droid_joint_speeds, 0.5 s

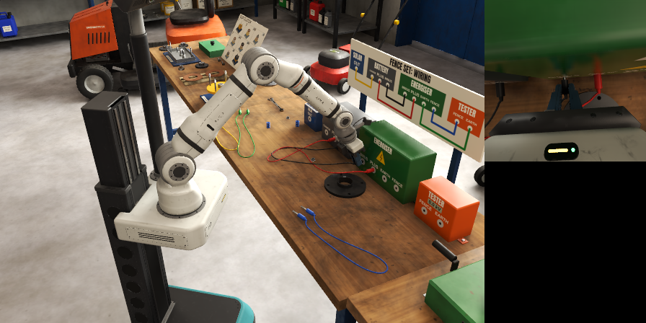R joints -34 42 92 2 22 -5, 617 382 903, 33 24 -91, 60 -80 0, 13. Torso joints 495. Base. Camera 608 -1095 1801, -24 82 -53, 96 26 -5

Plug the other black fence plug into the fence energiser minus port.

[0.00, 0.02, -0.04, 0.00, 0.02, 0.00, 1.00, 0.000, 0.000, 0.000, 0.000]
